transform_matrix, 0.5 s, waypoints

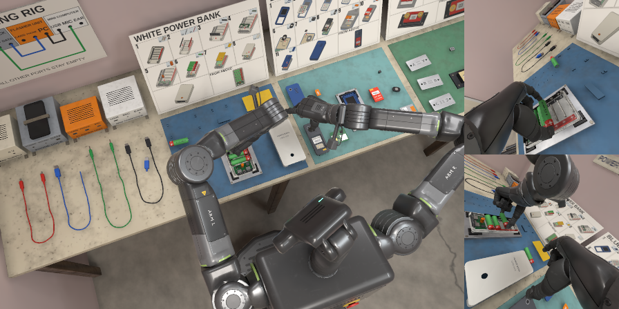R 485 -161 101, 20 17 -97, 74 62 26, 60, tips 15 -4 125, 15 98 126, 6 44 74, -10 40 66, -21 39 60. L 490 51 55, 0 0 -100, 1 -100 0, 40, tips 16 -10 125, 16 -84 126, 6 -45 63, -10 -43 56, -22 -41 51. Base. Camera 55 209 1279, 32 -10 -94, -34 -94 -1
right matrix: -0.645 0.739 0.196 0.485 0.765 0.622 0.168 -0.161 0.003 0.258 -0.966 0.101; gripper: 0.060; thumb: 0.015 -0.004 0.125; index: 0.015 0.098 0.126; middle: 0.006 0.044 0.074; ring: -0.010 0.040 0.066; little: -0.021 0.039 0.060
left matrix: 1.000 0.007 -0.003 0.490 0.007 -1.000 0.005 0.051 -0.003 -0.005 -1.000 0.055; gripper: 0.040; thumb: 0.016 -0.010 0.125; index: 0.016 -0.084 0.126; middle: 0.006 -0.045 0.063; ring: -0.010 -0.043 0.056; little: -0.022 -0.041 0.051
base: 0.000 0.000 0.000

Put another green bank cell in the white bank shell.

right matrix: -0.644 0.739 0.196 0.485 0.765 0.622 0.167 -0.161 0.001 0.258 -0.966 0.100; thumb: 0.014 -0.005 0.124; index: 0.015 0.098 0.125
left matrix: 1.000 0.017 0.002 0.491 0.017 -1.000 -0.014 0.052 0.002 0.014 -1.000 0.047; gripper: 0.025; thumb: 0.016 -0.024 0.124; index: 0.016 -0.069 0.125; middle: 0.007 -0.044 0.063; ring: -0.011 -0.043 0.055; little: -0.021 -0.041 0.051
